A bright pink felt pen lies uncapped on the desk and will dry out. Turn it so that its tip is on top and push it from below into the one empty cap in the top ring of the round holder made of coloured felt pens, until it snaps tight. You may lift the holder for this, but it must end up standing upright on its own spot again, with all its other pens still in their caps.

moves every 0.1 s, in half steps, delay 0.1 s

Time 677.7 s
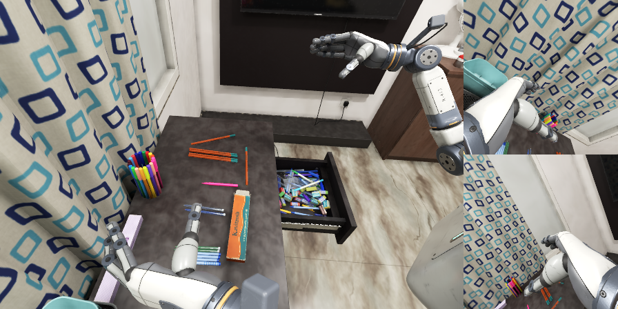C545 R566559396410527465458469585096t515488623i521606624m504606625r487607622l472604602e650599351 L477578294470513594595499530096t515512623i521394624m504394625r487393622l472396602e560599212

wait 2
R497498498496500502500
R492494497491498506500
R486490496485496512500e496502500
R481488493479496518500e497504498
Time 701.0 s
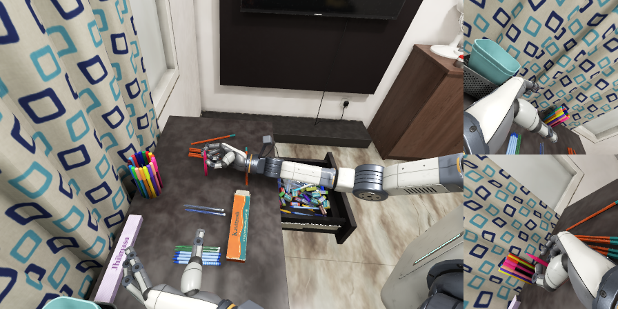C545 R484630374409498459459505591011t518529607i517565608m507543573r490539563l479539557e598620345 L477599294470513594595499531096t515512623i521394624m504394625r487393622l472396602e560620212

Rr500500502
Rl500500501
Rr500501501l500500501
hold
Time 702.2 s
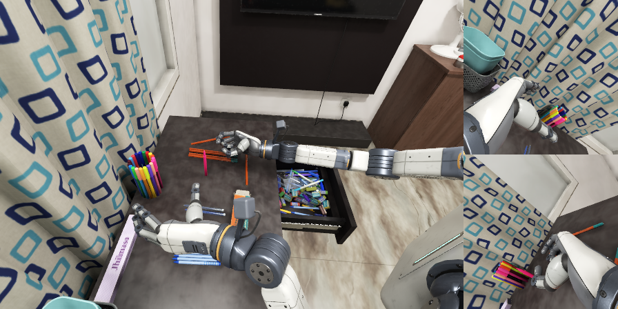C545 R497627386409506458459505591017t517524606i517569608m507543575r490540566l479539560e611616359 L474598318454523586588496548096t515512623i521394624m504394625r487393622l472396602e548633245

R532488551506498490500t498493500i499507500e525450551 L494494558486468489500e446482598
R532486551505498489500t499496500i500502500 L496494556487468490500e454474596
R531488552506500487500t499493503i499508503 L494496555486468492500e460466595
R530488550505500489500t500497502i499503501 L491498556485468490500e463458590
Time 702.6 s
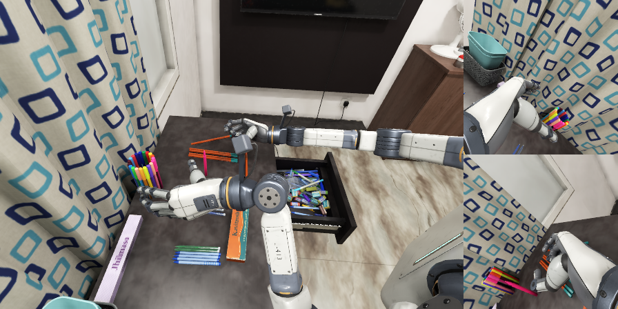C545 R504624397410515458459505591027t516518606i516575608m507543575r490540566l479539560e617606369 L472597330437535569573496568096t515512623i521394624m504394625r487393622l472396602e537630267

R529488549505500489500t499494506i499507506 L486504560486468489500e474452590
R527488543504498490500 L481510564487468490500e488448591
R519492531504498493500 L474528561488474493500e484452568
R508498514502500497500 L462548549492484495500e478464536
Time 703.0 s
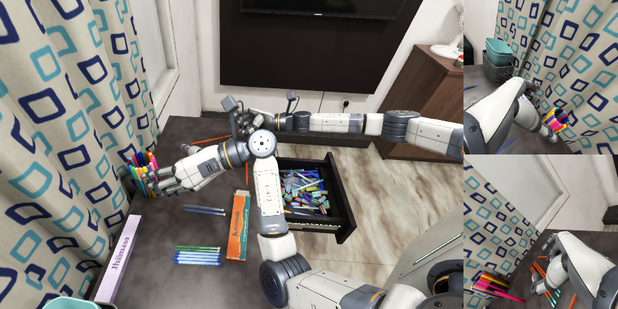C545 R510622407412523458458505591037t515511612i515582614m507543575r490540566l479539560e620596376 L468599343426546549554499584096t515512623i521394624m504394625r487393622l472396602e532620287

L459554531498492496500e484480514
L468544520
L482528510
L493514503
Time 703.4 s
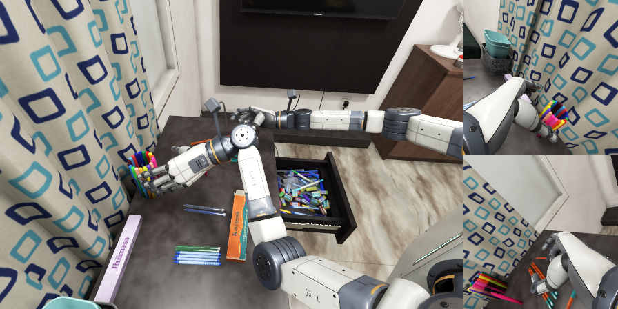C545 R510622408412524459459505591037t515511613i515583614m507543575r490540566l479539560e620594377 L461609350424548543549500587096t515512623i521394624m504394625r487393622l472396602e529614293

hold
hold
hold
L486510508t500499500i500501500r500502500l500501501
L469520519t500494502i500503501m500502500r500504500l500502501
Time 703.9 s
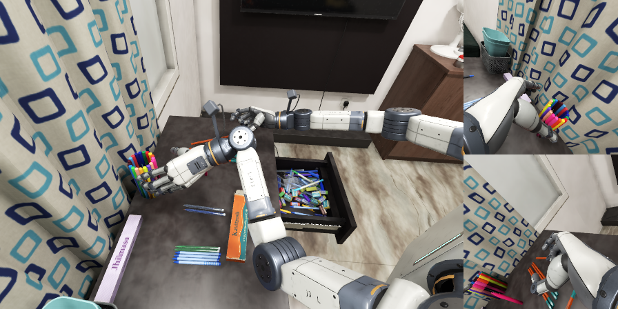C545 R510622408412524459459505591037t515511613i515583614m507543575r490540566l479539560e620595377 L460610350424548543549499587096t515512623i521394624m504394625r487393622l472396602e529615292

R500500500 L457528527t500497501i500503501m500504500l500502501
L449532532t500497501i500503501m500505500r500503500l500502501
L451532529t500495501i500504501m500500501
L459526524t500499500i500501500m500501500r500502500
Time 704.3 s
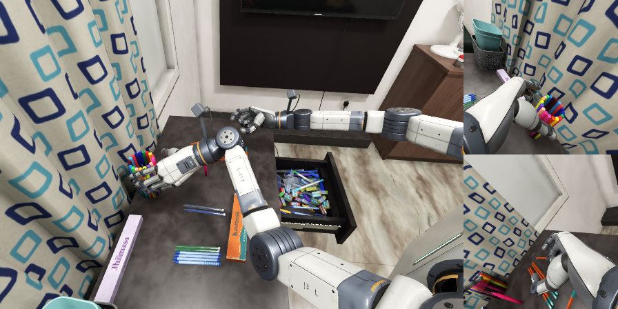C545 R510622408412524459459505591037t515511613i515583614m507543575r490540566l479539560e620595377 L452615355424548543549500587096t515508624i521397625m504397625r488397622l472398603e526609296

L469520519t500496501i500502501m500501500r500501500l500501501e484464518
L477516514t500493502i500503501m500504500e483468513
L487508506t500501500i500500499m500501500
L496502502498500499500i500499499
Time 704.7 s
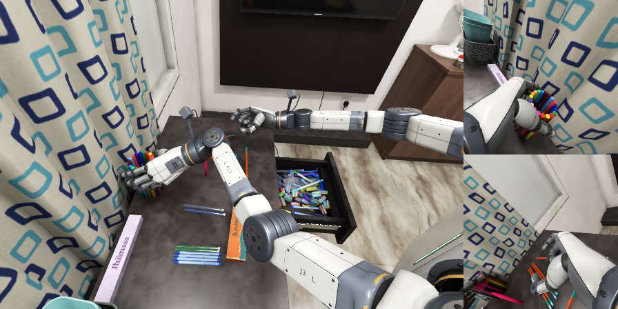C545 R510622408412524459459505591037t515511613i515583614m507543575r490540566l479539560e620594376 L444620359424548543549500587089t515504625i521400626m504399626r488399622l472399604e523602301

hold
Lt500499499i500505500m500504500r500505500l500503502
hold
Lm500504500r500505500l500504502
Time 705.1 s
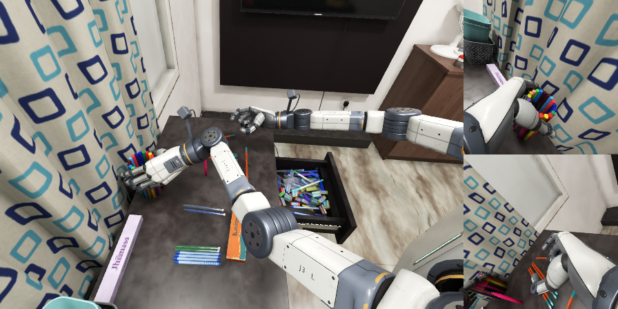C545 R510622408412524459459505591037t515511613i515583614m507543575r490540566l479539560e620595377 L444620360424549543549500587090t515506625i521401625m504400626r488400622l472400605e523601301

Lt500497500i500504500m500504500r500505500l500505502
Lt500495500i500504500m500504500r500505500l500505502
Li500504500m500504500r500505500
Lt500496500i500504500m500505500r500505500l500508501
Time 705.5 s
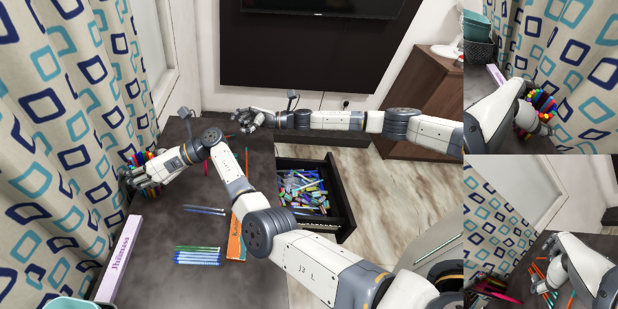C545 R510622408412524459459505591037t515511613i515583614m507543575r490540566l479539560e620595377 L444620360424549543549500587079t515501625i521408626m504405626r488407622l472407608e523601301

Lt500496500i500504500m500505500r500505500
Lt500496500i500504500m500505500r500505500l500506500
Lt500496500i500504500m500505500r500505500l500505500
Lt500496500i500504500m500505500r500501500l500506500
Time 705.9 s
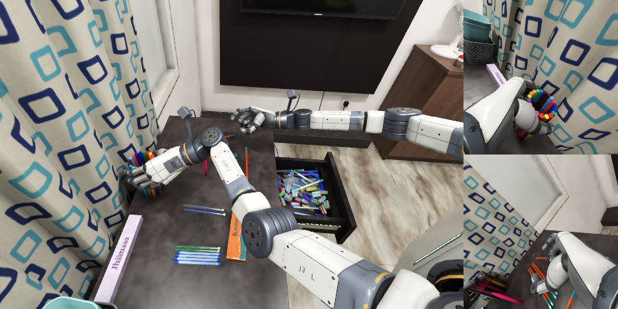C545 R510622408412524459459505591037t515511613i515583614m507543575r490540566l479539560e620595377 L444620360424549543549500587069t515496625i521413626m504411626r488412621l472415609e523601301

Lt500501500i500504500m500505500l500506500
Li500505500m500500499r500499500l500506500
Lt500494500i500501500m500501499r500501500l500497500
Lt500484500i500504500m500502500r500502500
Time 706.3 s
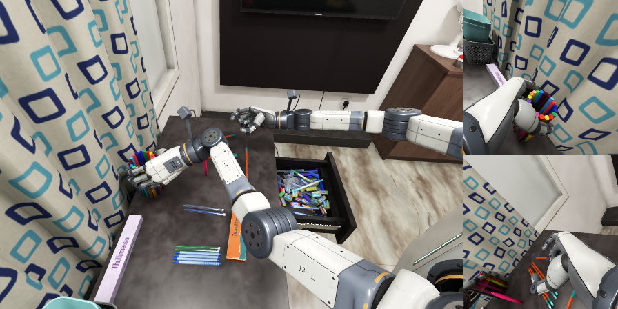C545 R510622408412524459459505591037t515511613i515583614m507543575r490540566l479539560e620595377 L444620360424549543549500587066t515497624i521417626m504415626r488413622l472423609e523601301

Lt501475498i500508499m500506499r500503500
Li500510499r500503500
Lt501477498i500512499m500509499r500504500l500501500
hold
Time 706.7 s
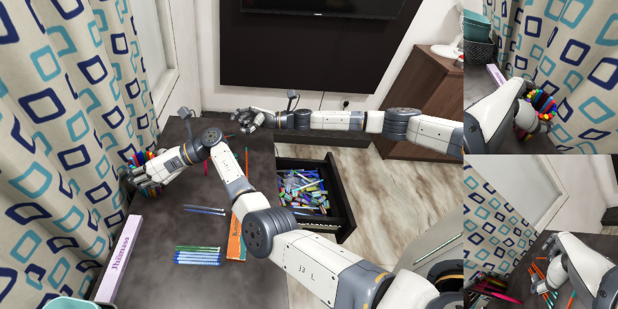C545 R510622408412524459459505591037t515511613i515583614m507543575r490540566l479539560e620595377 L444620360424549543549500587062t516492624i521417625m504414625r487413622l472418609e523601301

Lt500479498
hold
L500498500
L503484502
L510470506
L521462515502504501500e497498501
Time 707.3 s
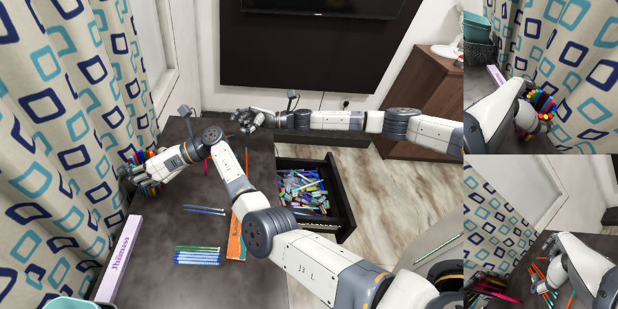C545 R510622408412524459459505591037t515511613i515583614m507543575r490540566l479539560e620595377 L444618360424549543549500587062t516492624i521418625m504414625r487414622l472419609e523601301

L533464523500508500500e497498501
L545478530498512499500e503504502
L554492538498516499500e506506501
L559500542500516500500e507508500
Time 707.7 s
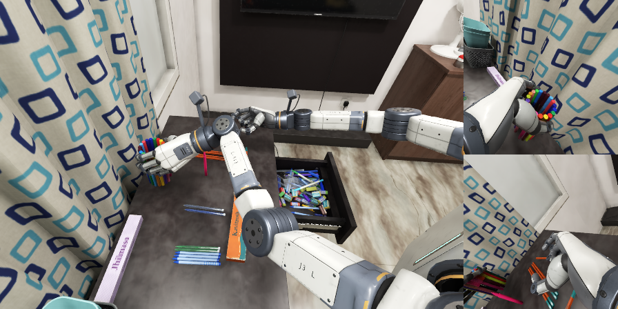C545 R510622408412524459459505591037t515511613i515583614m507543575r490540566l479539560e620594376 L453612366427549548555500583062t516492624i521418625m504414625r487414622l472419609e523601301

L559500542500518500500e503504502
L557502540498518499500e501498503
L554500538498516499500e502496504
L545500533500514500500e504496505
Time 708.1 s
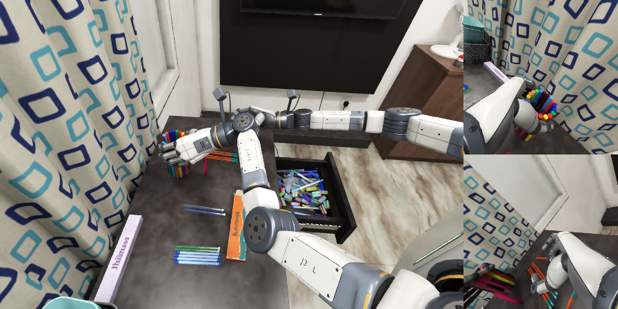C545 R510622408412524459459505591037t515511613i515583614m507543575r490540566l479539560e620594377 L465612375434550556565501576062t516492624i521418625m504414625r487414622l472419609e524601302

L535500524500512500500t499478498i499511499r501504500e500496504
L518500513e497494501
hold
hold
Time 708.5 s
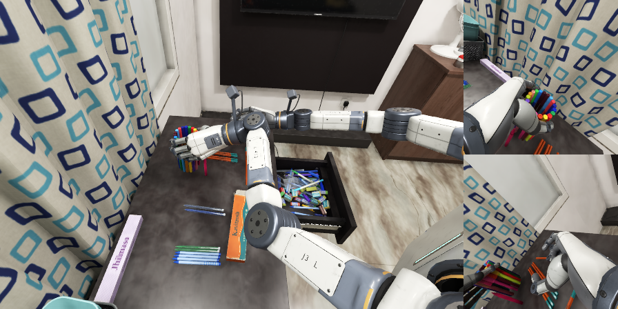C545 R510622408412524459459505591037t515511613i515583614m507543575r490540566l479539560e620595377 L472613380438550561570501571061t515492624i521418625m504414625r487414622l472419609e524600303

hold
L509498496500500504500
L518498494501500510500
L520498494503500511500
L519500493503500511500
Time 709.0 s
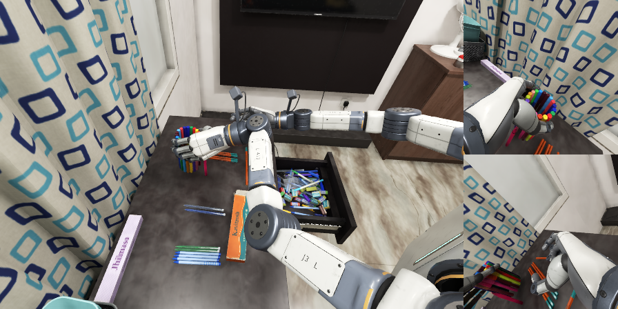C545 R510622408412524459459505591037t515511613i515583614m507543575r490540566l479539560e620595376 L473612379436547561570503571061t515492624i521418625m504414625r487414622l472419609e524602302

L516500493
L512498496
hold
hold
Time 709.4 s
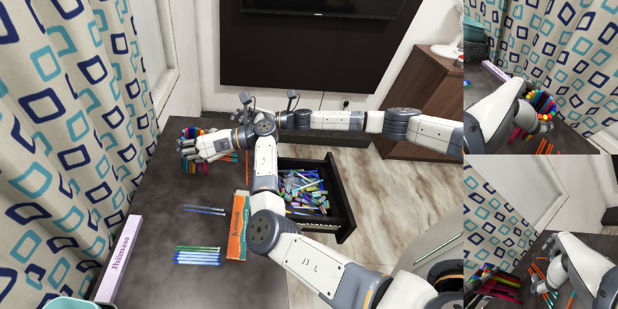C545 R510622408412524459459505591037t515511613i515583614m507543575r490540566l479539560e620594376 L477612378434543561570506571061t515492624i521418625m504414625r487414622l472419609e525604300

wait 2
L503500499
L506500499
L506500499499500502500
hold
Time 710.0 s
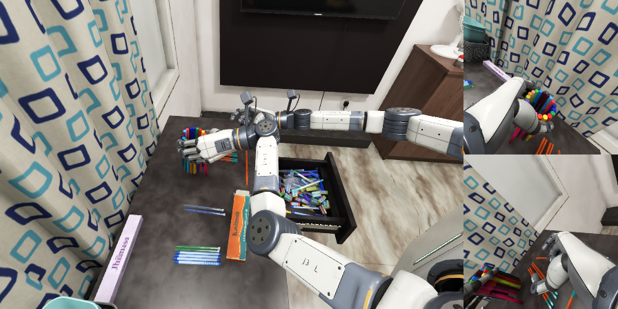C545 R510622408412524459459505591037t515511613i515583614m507543575r490540566l479539560e620594376 L477612378434544561570506571061t515492624i521418625m504414625r487414622l472419609e525604300

hold
hold
L500502500
L498504499501500498500
L498508499
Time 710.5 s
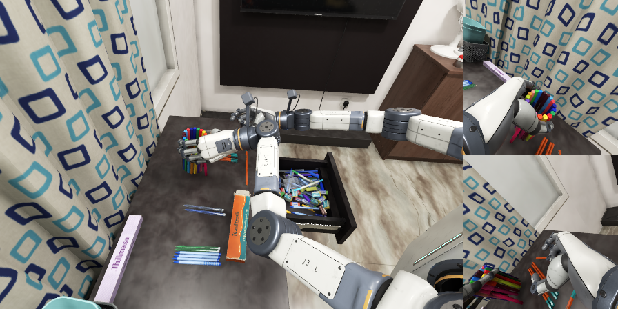C545 R510622408412524459459505591037t515511613i515583614m507543575r490540566l479539560e620594376 L478612378434543561570507571061t515492624i521418625m504414625r487414622l472419609e525604300

L498510499
L500510500
L502510501
L500510500498500499500
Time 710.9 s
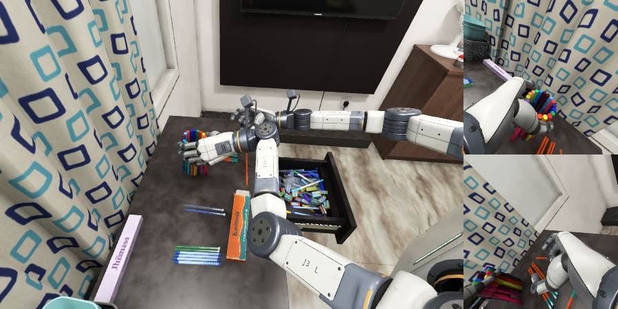C545 R510622408412524459459505591037t515511613i515583614m507543575r490540566l479539560e620594376 L478614378434543561570506571061t515492624i521418625m504414625r487414622l472419609e526605300

L497510501499500494500
L497510501498500492500
L499508502496500491500
L499508502496500491500
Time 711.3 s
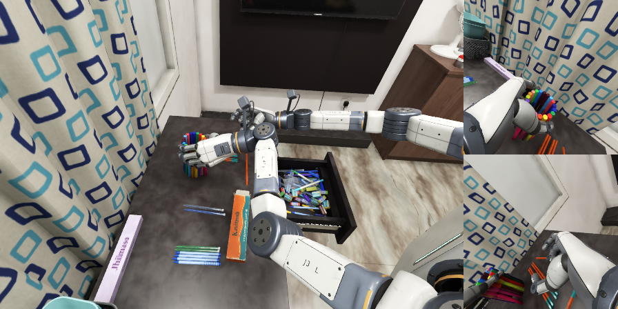C545 R510622408412524459459505591037t515511613i515583614m507543575r490540566l479539560e620594376 L477617378436547561570504571061t515492624i521418625m504414625r487414622l472419609e526605300

L497508501497500489500
L497508501498500492500
L497508501499500494500e493494500
L500508500e491494499
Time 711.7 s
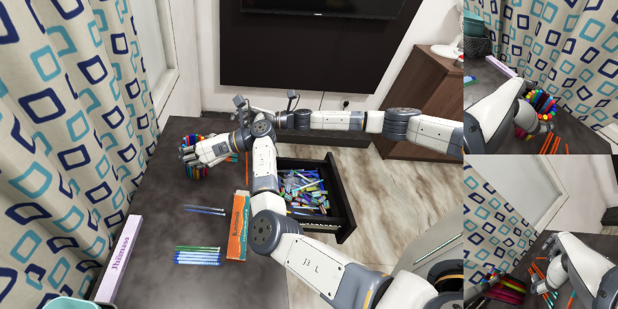C545 R510622408412524459459505591037t515511613i515583614m507543575r490540566l479539560e620594376 L477619378439552560570501571061t515492624i521418625m504414625r487414622l472419609e526604301

L498506499
L500508500
L500510500
L501510498
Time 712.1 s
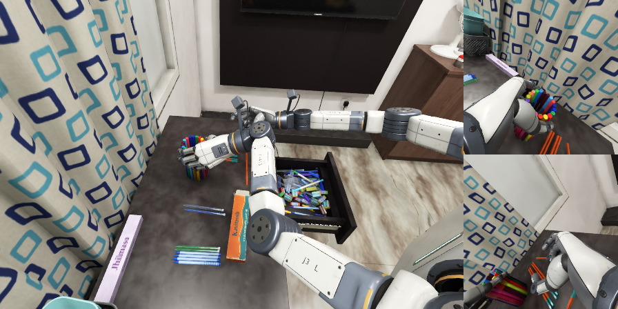C545 R510622408412524459459505591037t515511613i515583614m507543575r490540566l479539560e620595377 L477620378439553560570500571061t515492624i521418625m504414625r487414622l472419609e525604301

L501514498
L500500500
hold
hold
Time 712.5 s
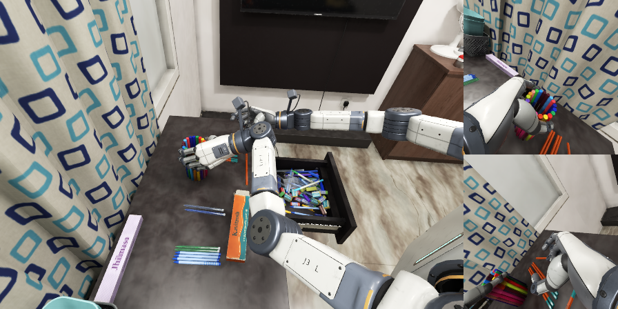C545 R510622408412524459459505591037t515511613i515583614m507543575r490540566l479539560e620595377 L477620378440553560570500571061t516492624i521418625m504414625r488414622l472419609e525604301

hold
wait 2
L500482500
L497464498
L479460489500496500500
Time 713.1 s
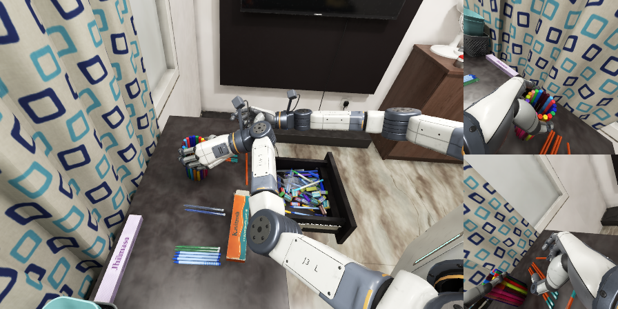C545 R510622408412524459459505591037t515511613i515583614m507543575r490540566l479539560e620595377 L477619378440553560570500571061t515492624i521418625m504414625r487414622l472419609e525604301

L457468478500490500500
L443482471500486500500
L437496465500484500500
L433500463499484502500
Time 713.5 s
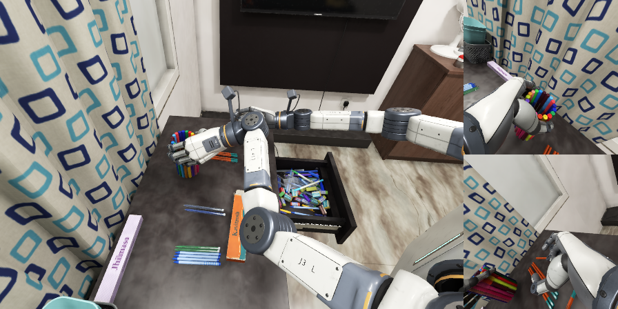C545 R510622408412524459459505591037t515511613i515583614m507543575r490540566l479539560e620595377 L469613374436553556566500575061t515492624i521418625m504414625r487414622l472419609e522601300

L435500464500486500500
L433500463500484500500
L434502466500484500500
L442508468500486500500
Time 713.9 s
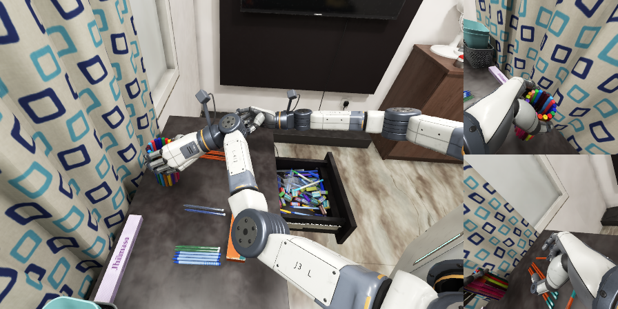C545 R510622408412524459459505591037t515511613i515583614m507543575r490540566l479539560e620595377 L454613365430553548557500582061t515492624i521418625m504414625r487414622l472419609e518598299

L451514472500488500500
L470520484
L490524494
L500518500
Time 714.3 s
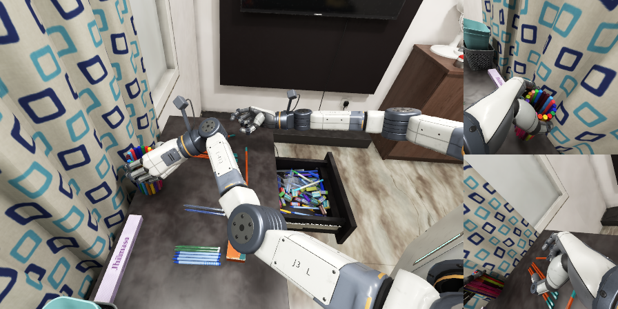C545 R510622408412524459459505591037t515511613i515583614m507543575r490540566l479539560e620595377 L444616360426553542550500587061t515492624i521418625m504414625r487414622l472419609e516595300

hold
hold
hold
L500506500
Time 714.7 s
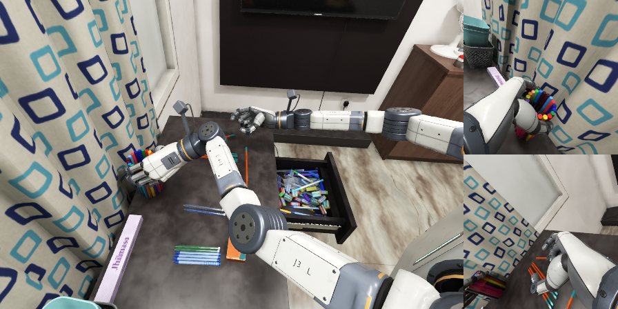C545 R510622408412524459459505591037t515511613i515583614m507543575r490540566l479539560e620595377 L444618360426553542550500587061t515492624i521418625m504414625r487414622l472419609e517596300

L500512500500498500500
L501512498
L502506501
L500504500
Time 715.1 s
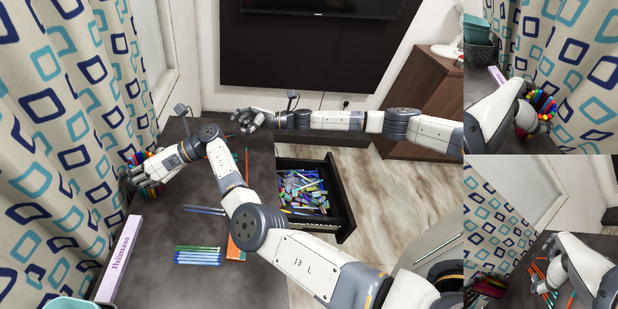C545 R510622408412524459459505591037t515511613i515583614m507543575r490540566l479539560e620595377 L444620360426553541549500587061t515492624i521418625m504414625r487414622l472419609e518596300

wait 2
L500502500t500489500i500505500m500505500r500502500
Lt500501500i500501500m500501500r500501500
Lt500502500i500498500m500498500r500498500l500498500
Lt500503500i500496500m500496500r500495500l500495500
Lt500509500i500487500m500489500r500488500l500485497
Lt500515499i500482500m500486500r500488500l500482495
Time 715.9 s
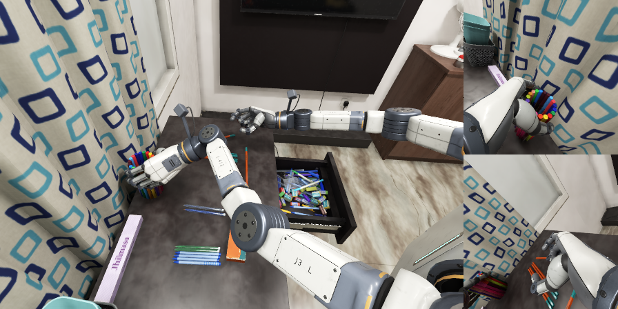C545 R510622408412524459459505591037t515511613i515583614m507543575r490540566l479539560e620595377 L444621360426553541549500587068t515496624i521414625m504411625r487410622l472416609e518596301

Lt500510500i500487500m500490500r500491500
Lt500504500i500495500m500496500l500494498
Li500501500
Lt500498500
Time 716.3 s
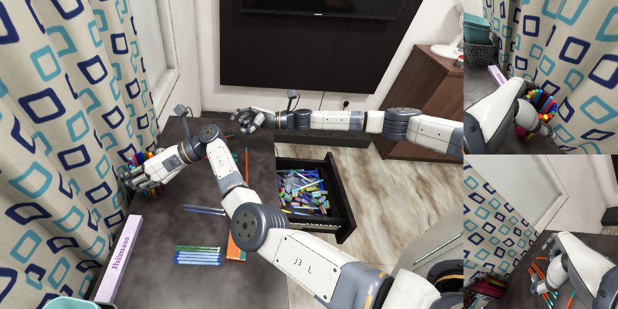C545 R510622408412524459459505591037t515511613i515583614m507543575r490540566l479539560e620595377 L444621360426553541549500587094t515508624i521399625m504399625r487400622l472399604e518596301

L509492496
L524480489e484516473
L534470479
L545460474
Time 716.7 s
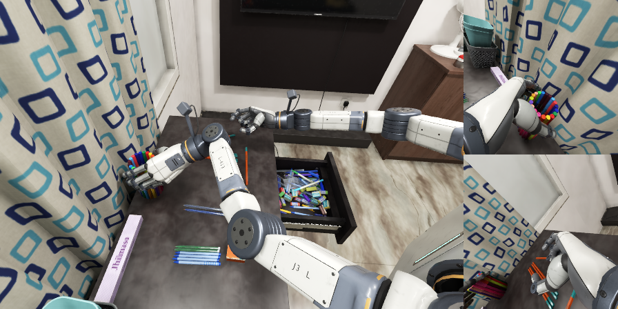C545 R510622408412524459459505591037t515511613i515583614m507543575r490540566l479539560e620595377 L447618358426553541549500587091t515506624i521400625m504400625r487399622l472400605e516598298

L551446471
L555434468
L558426468
L559422471500500500500e513514501
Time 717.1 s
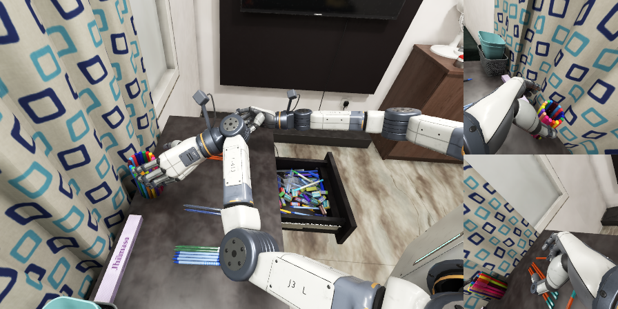C545 R510622408412524459458505591037t515511613i515583614m507543575r490540566l479539560e620595377 L458606352426553542549500587091t515506624i521400625m504400625r487399622l472400605e513602291

L551428475e542530519
L537448478e552530526
L521470485e538518519
L509488494e518506509
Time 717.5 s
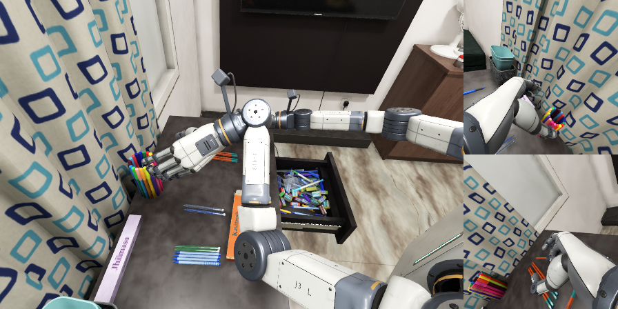C545 R510622408412524459459505591037t515511613i515583614m507543575r490540566l479539560e620595377 L468592346427554542549500587091t515506624i521400625m504400625r487399622l472400605e519606293

hold
hold
L500500500
hold
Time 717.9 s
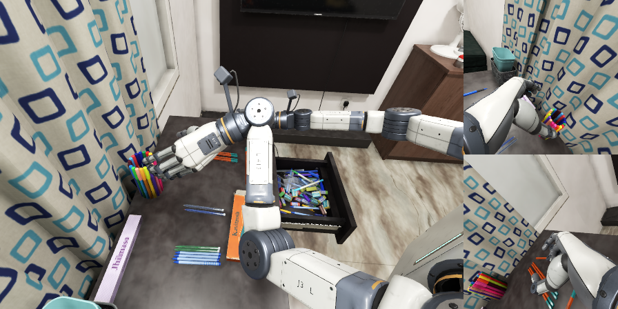C545 R510622408412524459459505591037t515511613i515583614m507543575r490540566l479539560e620594376 L469592346426553541549500587091t515506624i521400625m504400625r487399622l472400605e522607295

hold
hold
hold
hold
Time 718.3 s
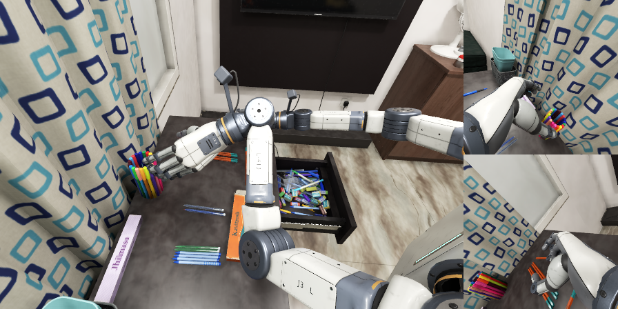C545 R510622408412524459459505591037t515511613i515583614m507543575r490540566l479539560e620594376 L469592346426553541549500587091t515506624i521400625m504400625r487399622l472400605e522607295

done
